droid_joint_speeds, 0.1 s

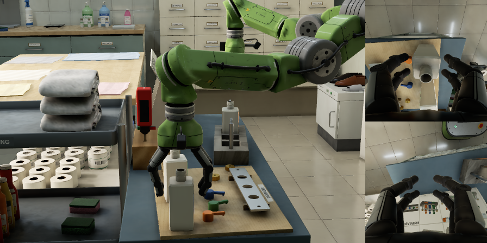R joints 34 -13 68 53 128 138 3, 432 -434 171, 0 0 -100, 0 100 0, 30, tips 18 -23 147, 18 23 147, -18 23 147, -18 -23 147. L joints 26 20 27 51 139 120 -61, 541 423 99, 0 0 -100, 99 10 0, 72, tips 18 44 146, 18 -44 147, -18 -44 146, -18 44 146. Torso joints 789. Base. Camera 433 1471 519, 9 -96 -26, -100 -9 -1

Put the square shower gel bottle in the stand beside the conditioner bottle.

[0.00, 0.00, 0.00, 0.00, 0.00, 0.00, 0.00, 0.76, 0.000, 0.000, 0.000, 0.000, 0.000, 0.000, 0.000, 0.000, 0.000, 0.000, 0.000, 0.000, 0.00, 0.00, 0.00, 0.00, 0.00, 0.00, 0.00, 0.46, 0.000, -0.031, 0.000, 0.000, 0.033, 0.000, 0.000, 0.033, 0.000, 0.000, -0.033, 0.000, 0.000, 0.000, 0.000, 0.00]
